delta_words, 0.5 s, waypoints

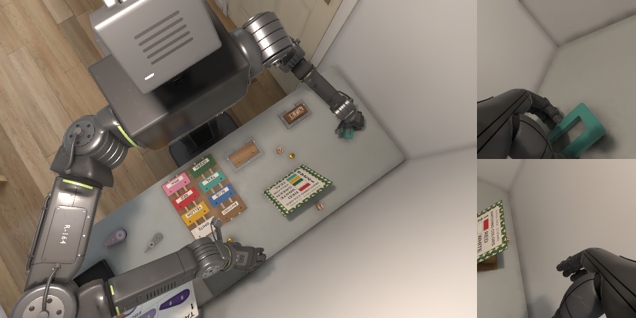R 24 820 -141, 0 100 0, 98 0 -22, 81, tips 13 -10 103, 18 89 104, 3 90 105, -11 90 102, -24 88 86. L 479 1136 302, 0 100 1, -99 0 13, 40, tips 13 -12 105, 20 -64 105, 6 -64 105, -8 -34 52, -18 -33 47. Base. Camera 1162, 1 99 14, 100 -1 0

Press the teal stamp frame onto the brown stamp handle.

R left 1t500500500r500500500 L left 84 up 58 away 23 tipnear 1 cw 18 tipright 5 close 15t504459485i498523494m499521493r500500498l500499497 B500500500
